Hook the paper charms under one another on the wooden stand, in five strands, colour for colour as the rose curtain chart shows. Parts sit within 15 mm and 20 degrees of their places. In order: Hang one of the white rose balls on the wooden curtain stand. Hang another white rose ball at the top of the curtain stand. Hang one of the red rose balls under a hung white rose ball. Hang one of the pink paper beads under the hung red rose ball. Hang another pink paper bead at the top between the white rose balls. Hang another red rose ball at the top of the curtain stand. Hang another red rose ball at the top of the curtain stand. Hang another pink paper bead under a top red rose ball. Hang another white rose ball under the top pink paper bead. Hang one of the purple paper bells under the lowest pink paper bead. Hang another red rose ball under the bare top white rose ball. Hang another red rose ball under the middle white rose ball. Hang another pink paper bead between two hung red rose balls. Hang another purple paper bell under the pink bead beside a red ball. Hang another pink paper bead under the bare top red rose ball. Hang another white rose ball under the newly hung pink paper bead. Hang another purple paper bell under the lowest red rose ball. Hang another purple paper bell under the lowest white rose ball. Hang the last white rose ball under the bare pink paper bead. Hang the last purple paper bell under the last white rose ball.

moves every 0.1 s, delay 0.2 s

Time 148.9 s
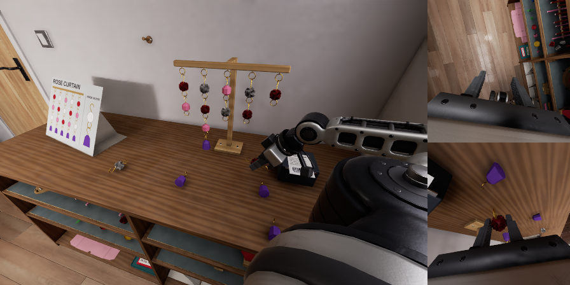C534 R534595352459585532440501420031e610537285 L399584239475594523567500574056e395548158 E453534

R488497507491470476500
R489496510494470474500
R490495512497470474500
R491495514500471474500
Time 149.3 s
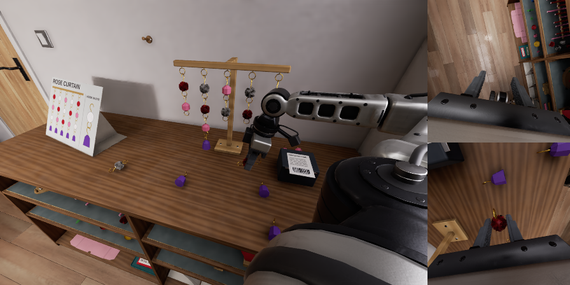C534 R528594352484599504483501401031e600534309 L399584239475594523567500574056e394548158 E453534

R491494516503471474500
R490493517507471475500
R489492518510471476500e464503524
R489492519512471477500e467502518
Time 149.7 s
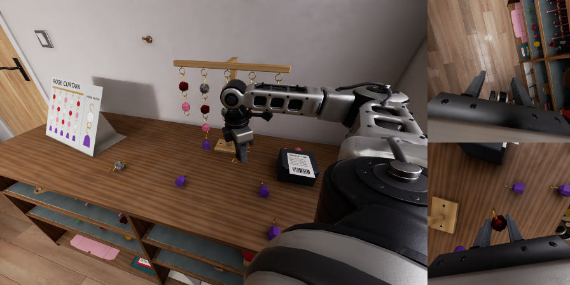C534 R524590359526596510534500406031e578538331 L399584239475594523567500574056e395548158 E453534

R487491521515471478500e473501514
R486491521517471480500
R484489521519471483500
R483490520520471485500
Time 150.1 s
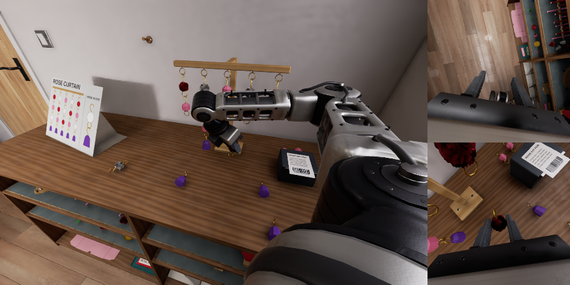C534 R519587367544580541568500426031e568538337 L399584239475594523567500574056e395548158 E453534

R483490519521473488500
R485491515518477491500
R489494510513484495500
R493496506508491498500
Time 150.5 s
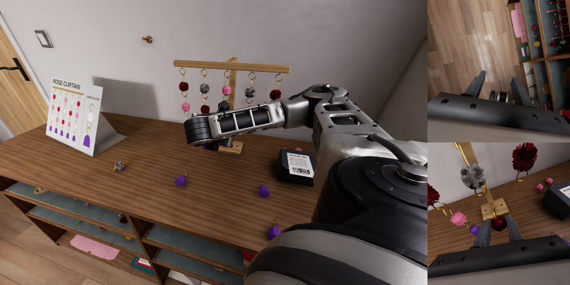C534 R511582376531550581593500464031e564540338 L399584239475594523567500574056e395548158 E453534

R497498503503496499500
hold
hold
hold
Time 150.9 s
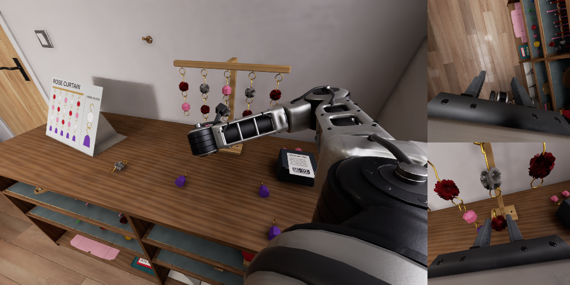C534 R509581378525544586596500473031e565540338 L399584239475594523567500574056e395548158 E453534

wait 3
R504504503
R507508507501500501500
R507507512
R506504515500500501500
R506502519
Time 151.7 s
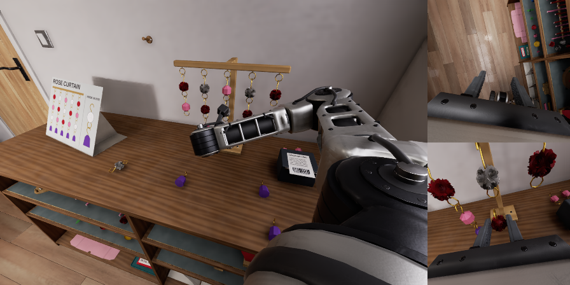C534 R511583380524544587596501473031e567541337 L399584239475594523567500574056e395548158 E453534

R507499521
R506494517
R504489511
R501486506
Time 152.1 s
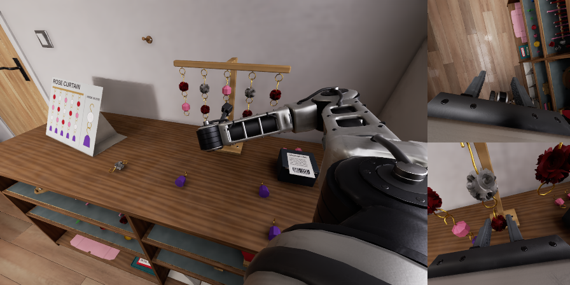C534 R514584388524544586596501472031e570540336 L399584239475594523567500574056e395548158 E453534

R500487501
R499492496
R498498493
R497503492
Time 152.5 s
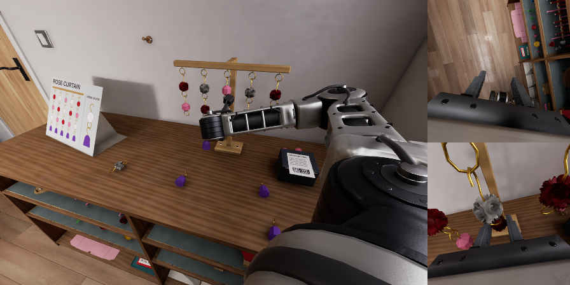C534 R514578390524544586596501473031e571539335 L399584239475594523567500574056e395548158 E453534

R497506492
R498507495
R499506498
R500504499
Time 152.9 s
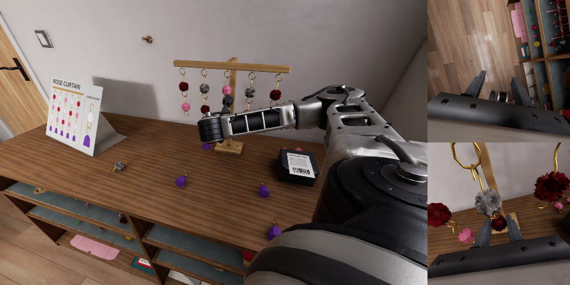C534 R513579387524544586596501472031e570539335 L399584239475594523567500574056e395548158 E453534

hold
hold
hold
hold
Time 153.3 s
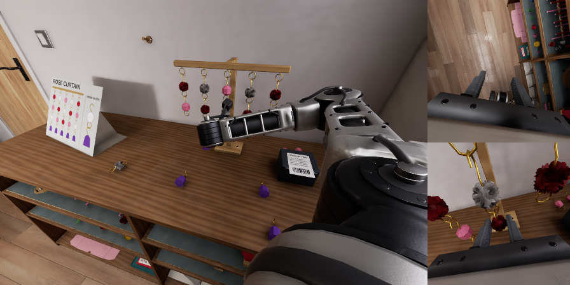C534 R513581386524544587596501473031e570540336 L399584239475594523567500574056e395548158 E453534

R500500500500500500525
hold
hold
hold
R498497494
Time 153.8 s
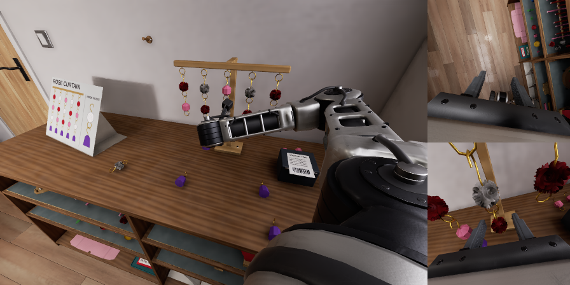C534 R513581386524544587596501472056e570540336 L399584239475594523567500574056e395548158 E453534

R495492483
R498487474
R507484468
R524488473499501500500
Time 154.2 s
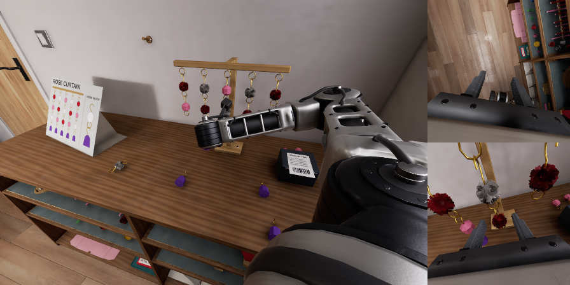C534 R512578380524544587596501473056e570540336 L399584239475594523567500574056e395548158 E453534

R545496485498501500500
R558502494498501500500
R561503496498500500500e558493448
R560505497495500501500e553495440
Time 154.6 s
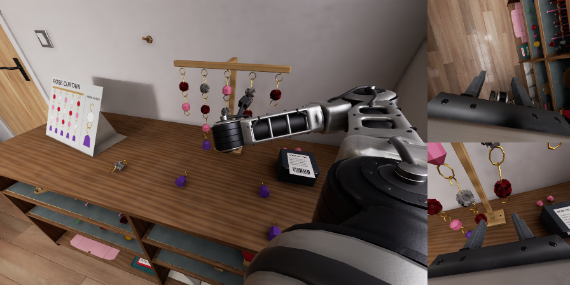C534 R526575372524546586596501472056e580538330 L399584239475594523567500574056e395548158 E453534

R559509501492501502500e544495436
R557515508487501504500e531494442
R554521515482501505500e518495458
R547527521476502507500e506496482
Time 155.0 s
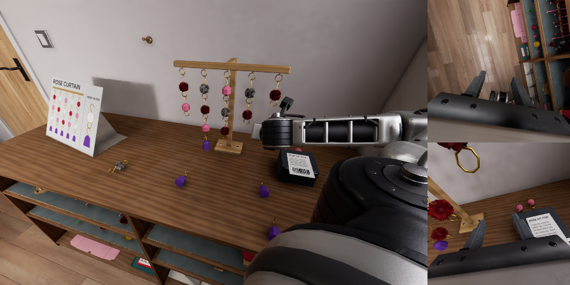C534 R555580373523557579596500471056e606535298 L398584239475594523567500574056e395548158 E453534

R539531526472502509500e496498508
R529531528471502509500e489501526
R519528526473502509500e483503536
R513525524475502509500e478504540
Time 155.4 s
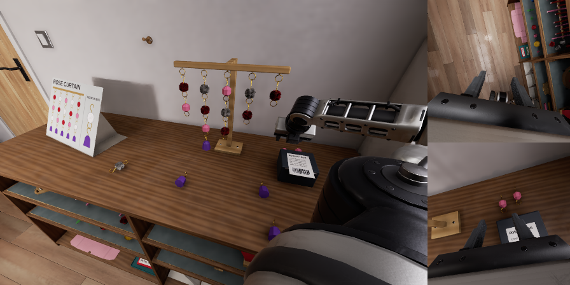C534 R572591382518583553595500468056e607534295 L399585239475594523567500574056e395548158 E453534

R511522522477501508500e474505541
R510519519480501507500
R509517517483502506500
R507513513487501505500
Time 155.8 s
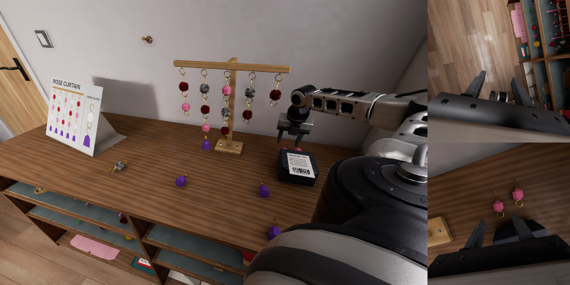C534 R578602393506598519594500467056e598535312 L399584239475594523567500574056e395548158 E453534

R505508509491501503500
R503504505495501501500
R501501502
hold
